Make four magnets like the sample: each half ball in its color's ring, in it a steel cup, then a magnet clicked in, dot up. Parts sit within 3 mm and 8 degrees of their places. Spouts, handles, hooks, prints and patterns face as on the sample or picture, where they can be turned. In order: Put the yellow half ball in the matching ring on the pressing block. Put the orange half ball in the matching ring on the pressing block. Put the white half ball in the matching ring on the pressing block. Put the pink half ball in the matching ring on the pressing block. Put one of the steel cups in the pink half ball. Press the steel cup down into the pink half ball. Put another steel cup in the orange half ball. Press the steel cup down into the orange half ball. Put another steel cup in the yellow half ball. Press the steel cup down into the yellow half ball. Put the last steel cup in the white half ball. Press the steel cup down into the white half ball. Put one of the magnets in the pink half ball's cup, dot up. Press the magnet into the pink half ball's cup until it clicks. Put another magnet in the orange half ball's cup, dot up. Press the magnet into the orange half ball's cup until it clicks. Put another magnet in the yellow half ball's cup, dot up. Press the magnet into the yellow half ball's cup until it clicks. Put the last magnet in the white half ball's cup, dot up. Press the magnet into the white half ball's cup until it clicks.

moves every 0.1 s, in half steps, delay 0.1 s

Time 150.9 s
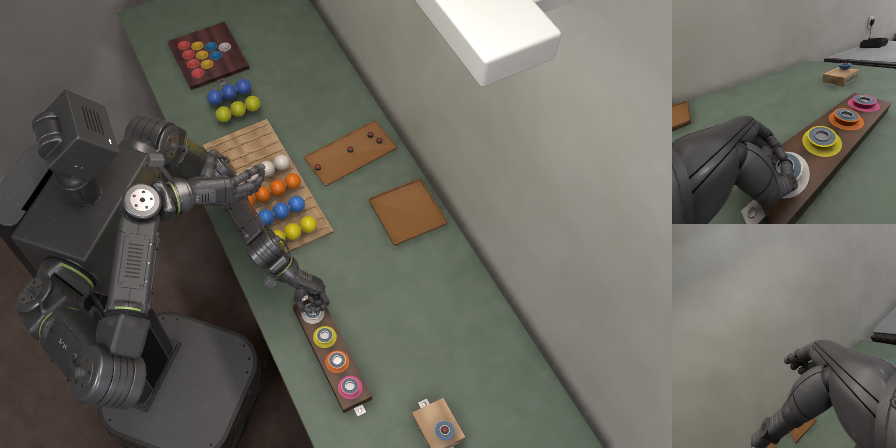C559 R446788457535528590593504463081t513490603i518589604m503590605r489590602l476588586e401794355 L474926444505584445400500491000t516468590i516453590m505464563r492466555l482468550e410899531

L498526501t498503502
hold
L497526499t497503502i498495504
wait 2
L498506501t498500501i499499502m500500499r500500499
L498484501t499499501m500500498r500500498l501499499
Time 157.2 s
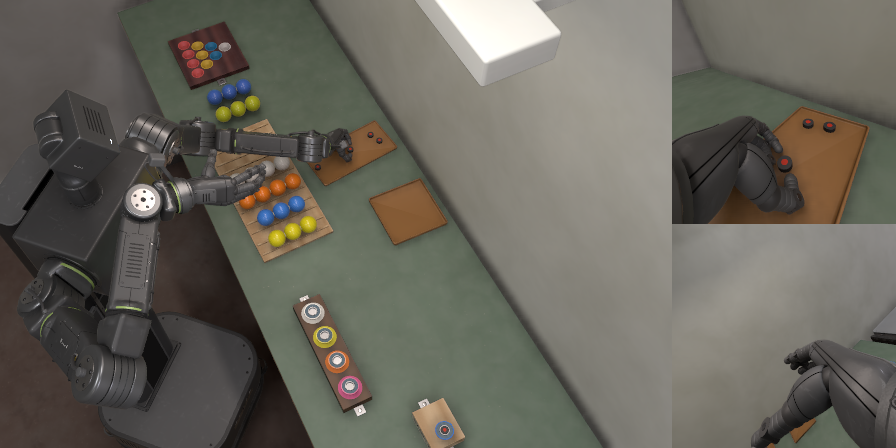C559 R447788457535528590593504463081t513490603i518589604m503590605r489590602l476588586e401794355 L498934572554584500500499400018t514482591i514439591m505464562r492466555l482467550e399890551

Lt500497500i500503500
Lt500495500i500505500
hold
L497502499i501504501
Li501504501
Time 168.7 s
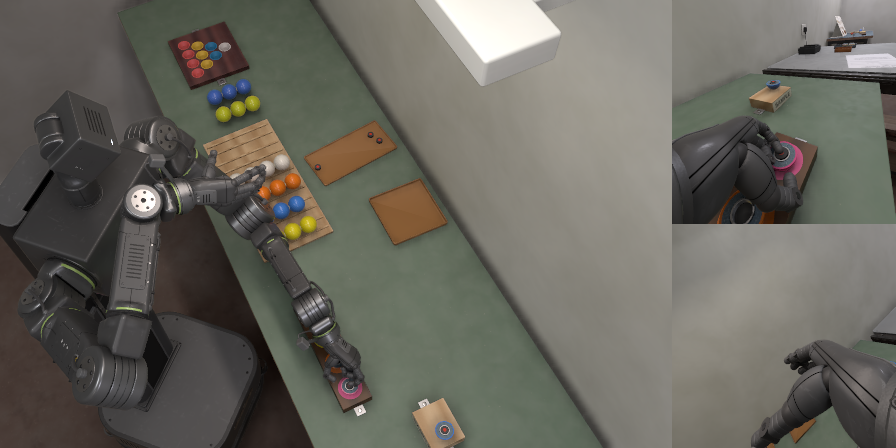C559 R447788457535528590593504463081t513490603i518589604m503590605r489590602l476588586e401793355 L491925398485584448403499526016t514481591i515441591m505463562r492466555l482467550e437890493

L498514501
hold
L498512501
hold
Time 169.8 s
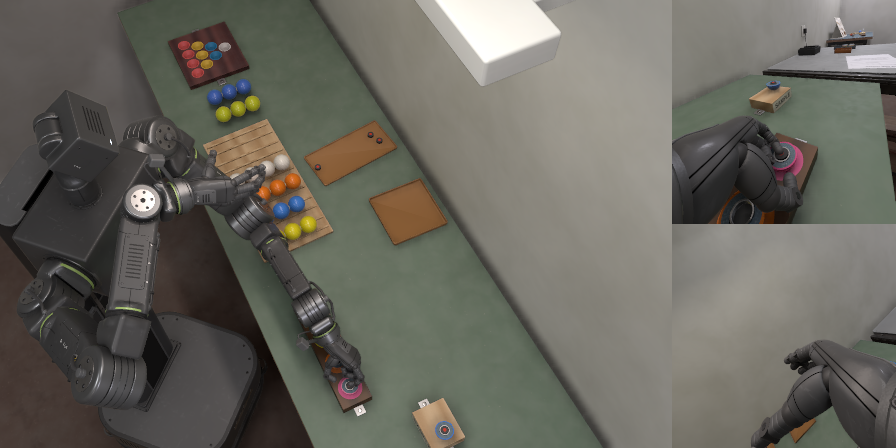C559 R447788457535528590593504463081t513490603i518589604m503590605r489590602l476588586e401794355 L492925398486584448403500526016t514481591i514441592m505463562r492466555l482467550e437890493

L502446557i499499499e515494555
L505460596i500502498e510498590
L507478628e502500617
L508490644i500501499e494496627
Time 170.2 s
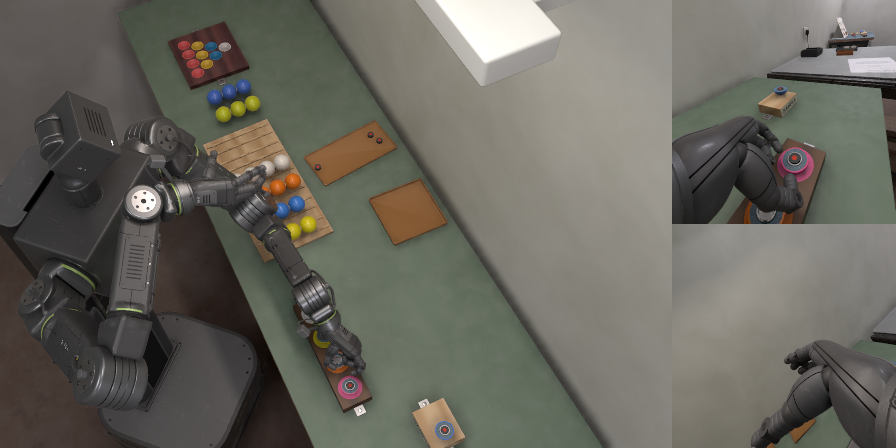C559 R447788456535528590593504463081t513490603i518589604m503590605r489590602l476588586e401793355 L492918405486584448403499526019t514482591i513438593m505463562r492466555l482467550e438890500

L509498649e488490632
L510500650e483480632
L510500650e481472629
L510498650e478462628
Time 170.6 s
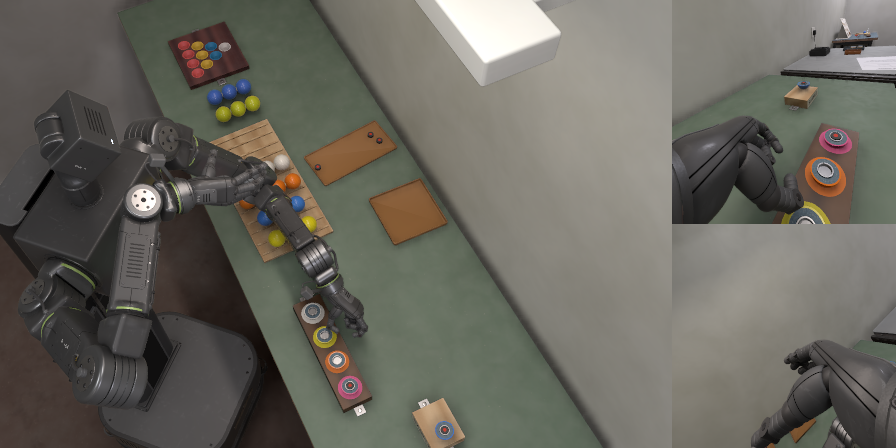C559 R447788457535528590593504463081t513490603i518589604m503590605r489590602l476588586e401794355 L494917428485584447403499526019t514482591i514439592m505463562r492466555l482467550e437889520

L508500651
L508500651500500500500
L510500650500496500500
L509498649500492500500
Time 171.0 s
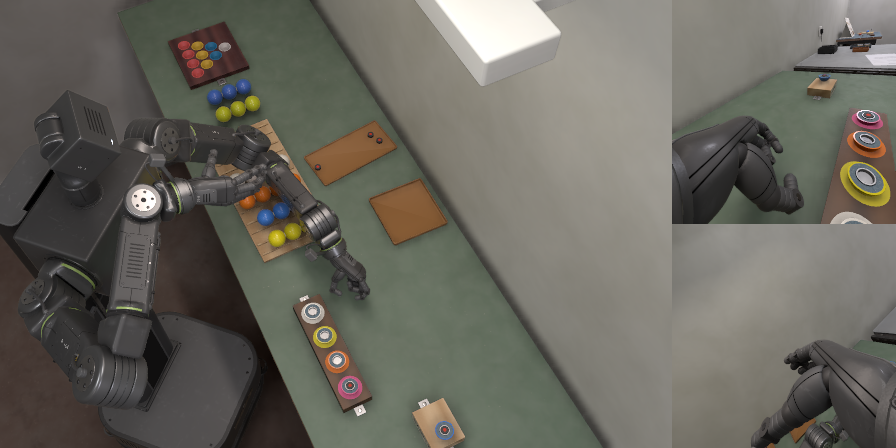C559 R447788457535528590593504463081t513490603i518589604m503590605r489590602l476588586e401794355 L496917449485584447403499526019t514482591i514439592m505463562r492466555l482467550e433883541

L508498644503478501500
L506498641504466502500
L505500632505456504500
L504500623505452504500
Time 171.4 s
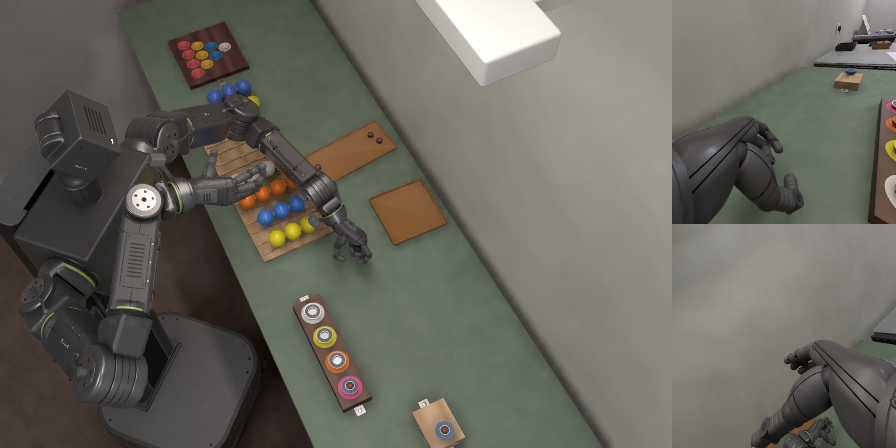C559 R447788457535528590593504463081t513490603i518589604m503590605r489590602l476588586e401794355 L498917476490584447401499516019t514482591i514439592m505463562r492466555l482467550e426873557

L503500614505450504500
L504498609505450504500
L505500603505448504500
L504500599506448501500
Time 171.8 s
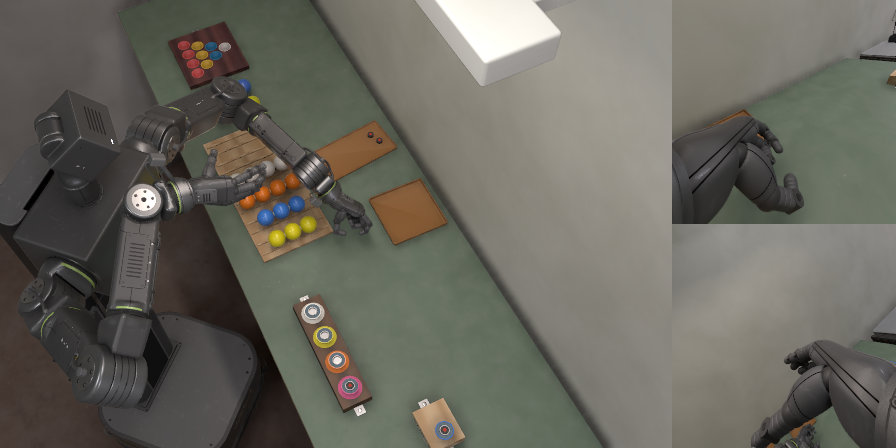C559 R447788457535528590593504463081t513490603i518589604m503590605r489590602l476588586e401794355 L499917493501585447400497493019t514482591i514439592m505463562r492466555l482467550e418868565

L502500595506448501500e462496516
L501500594505448504500
L502500593505448504500
L503500590505446504500
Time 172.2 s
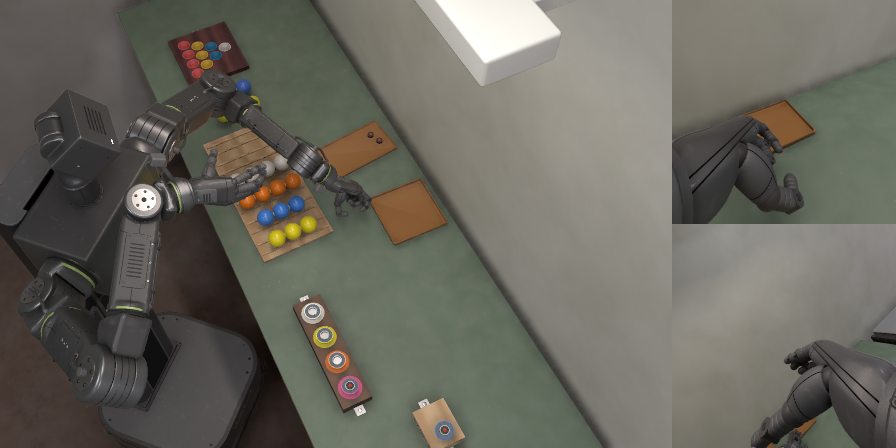C559 R447788457535528590593504463081t513490603i518589604m503590605r489590602l476588586e401794355 L500917509513586451406495466019t514482591i514439592m505463562r492466555l482467550e412866568

L503500590505446504500
L502500588507446503500
L502500588507448503500
L502500588507448503500e488516493
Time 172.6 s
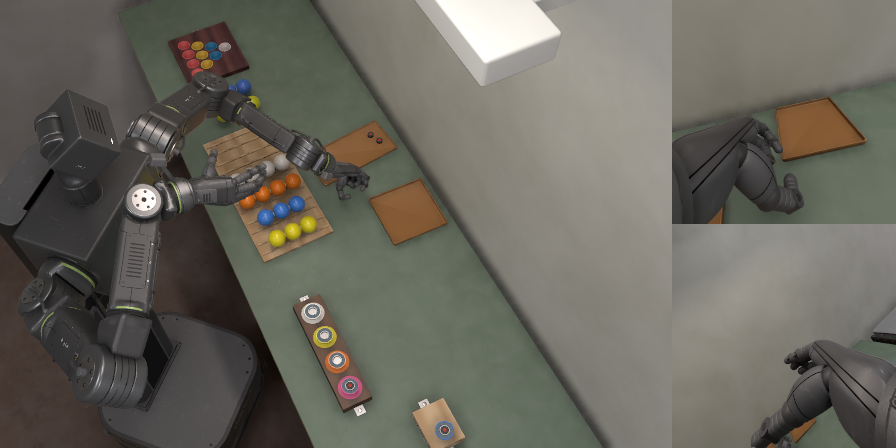C559 R447788457535528590593504463081t513490603i518589604m503590605r489590602l476588586e401794355 L501917525525588460421494439019t514482591i514439592m505463562r492466555l482467550e407868568

L503500590505446504500e496512493
L503500590505446504500
L504500591504446502500
L502502593505448504500
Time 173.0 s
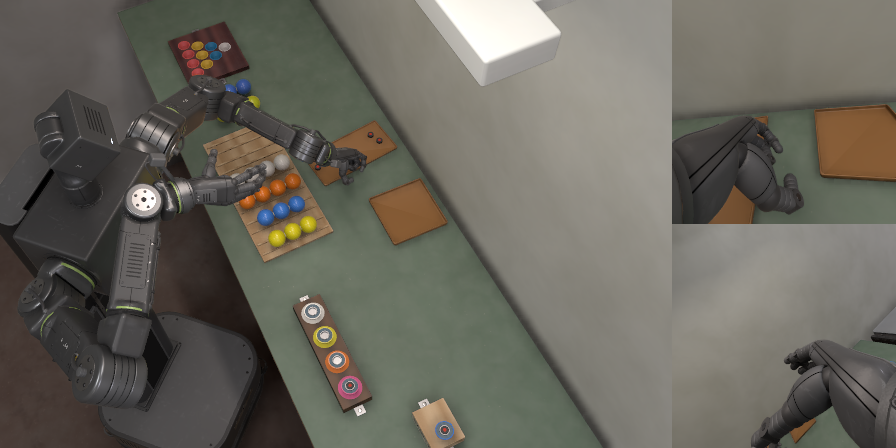C559 R447788457535528590593504463081t513490603i518589604m503590605r489590602l476588586e401794355 L502917538532589469439495421019t514482591i514439592m505463562r492466555l482467550e406870568

L503502597505448504500
L504500599505448504500e518508490
L505502603505446504500e522506490
L506506605505448504500e527504489
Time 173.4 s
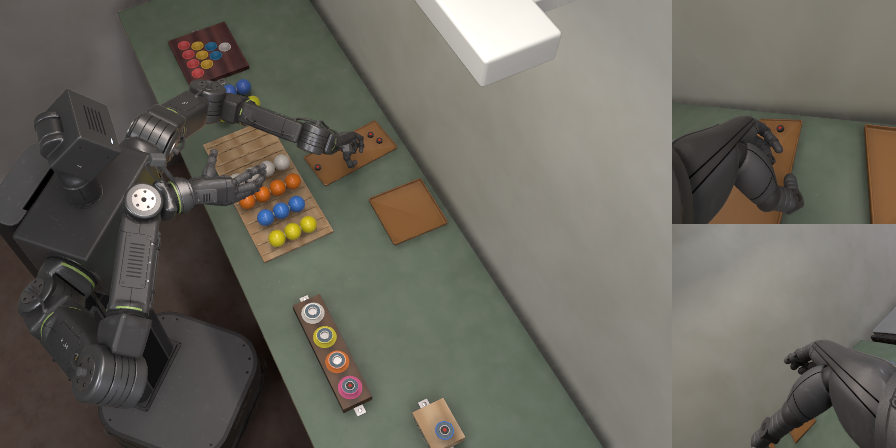C559 R447788457535528590593504463081t513490603i518589604m503590605r489590602l476588586e401794355 L504918555538591482466496406019t514482591i514439592m505463562r492466555l482467550e407872566

L506516605507450503500e529508485
L504526601505454504500e531512481
L502538588504460502500e531516479
L502542574504466502500
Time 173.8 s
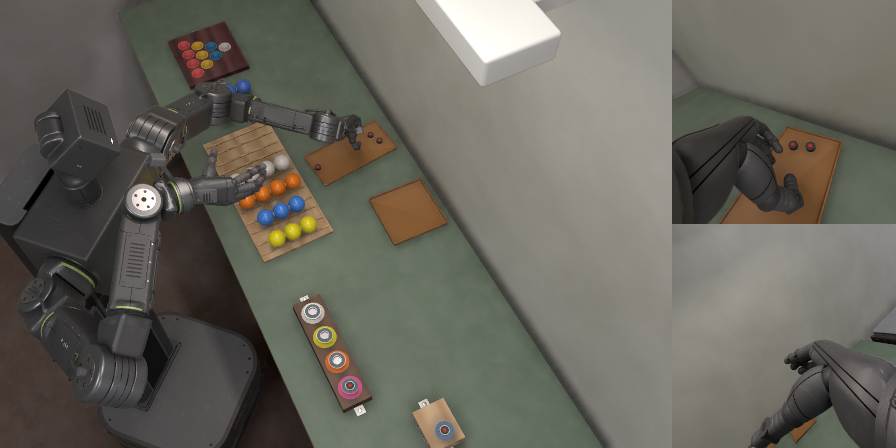C559 R447788457535528590593504463081t513490603i518589604m503590605r489590602l476588586e401794355 L505919571540592493490497401019t514482591i514439592m505463562r492466555l482467550e411872564

L501542555
L500534539503486501500
L499522523
hold
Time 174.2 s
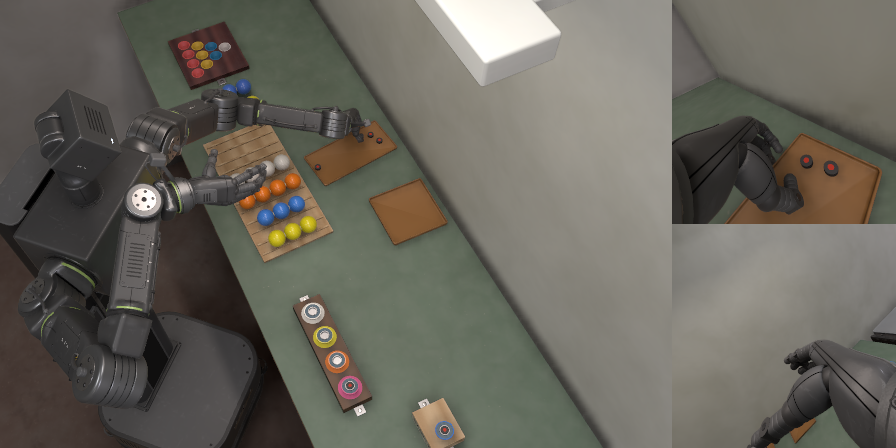C559 R447788457535528590593504463081t513490603i518589604m503590605r489590602l476588586e401794355 L506926583539592502507499400019t514482591i514439592m505463562r492466555l482467550e415874561

hold
hold
L497498499
hold
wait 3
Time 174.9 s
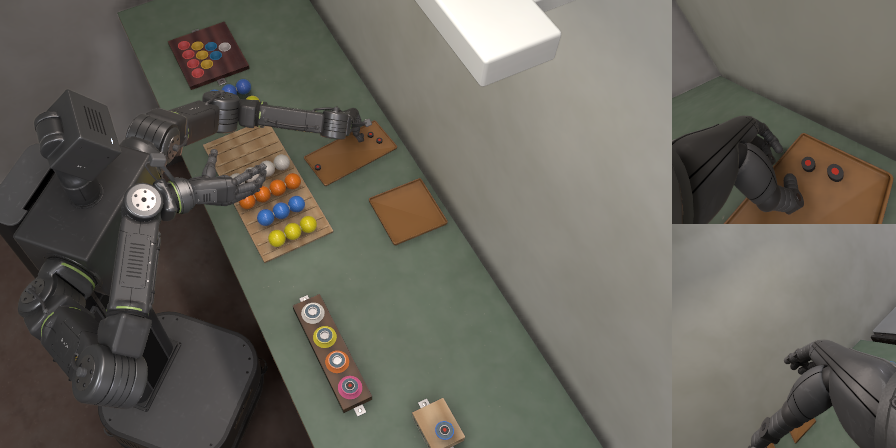C559 R447788457535528590593504463081t513490603i518589604m503590605r489590602l476588586e401794355 L506928585539592503509499400019t514482591i514439592m505463562r492466555l482467550e415875561

L496496498
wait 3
L516500499
L533506502
L540518502
L533528502
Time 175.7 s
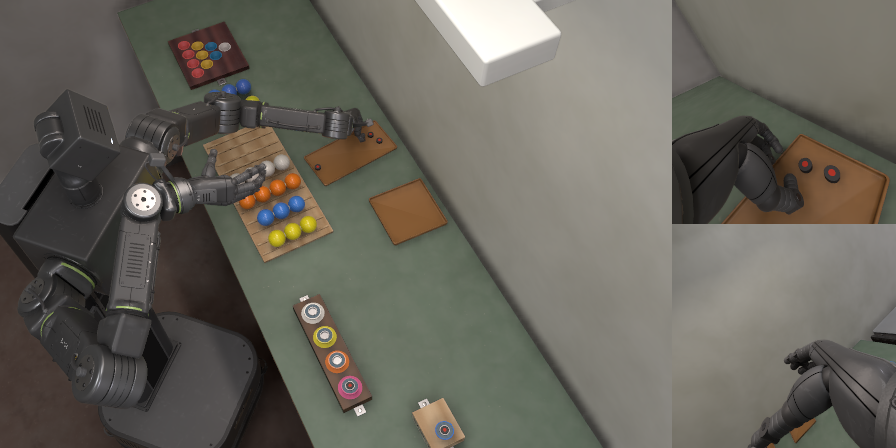C559 R447788457535528590593504463081t513490603i518589604m503590605r489590602l476588586e401794355 L508928585539592503509499400019t514482591i514439592m505463562r492466555l482467550e417875560

L519530499
L507526500
L500518500
L497512499
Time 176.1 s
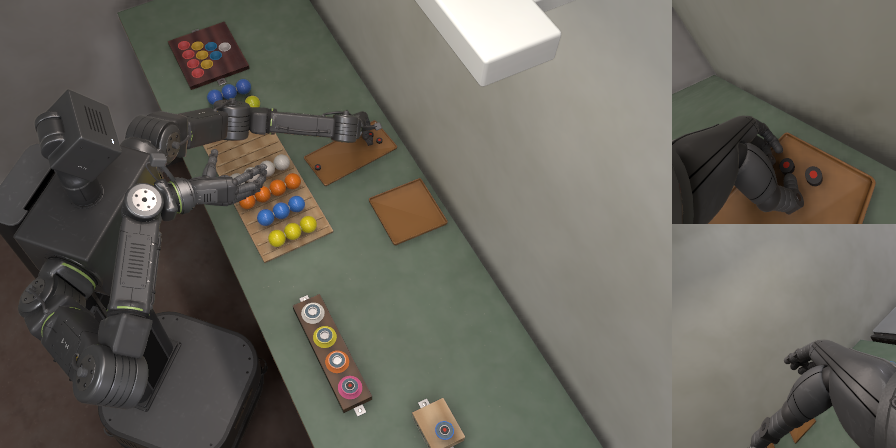C559 R447788457535528590593504463081t513490603i518589604m503590605r489590602l476588586e401794355 L512933585539592503509499400019t514482591i514439592m505463562r492466555l482467550e423877555

hold
hold
hold
Lt500498500i500503500
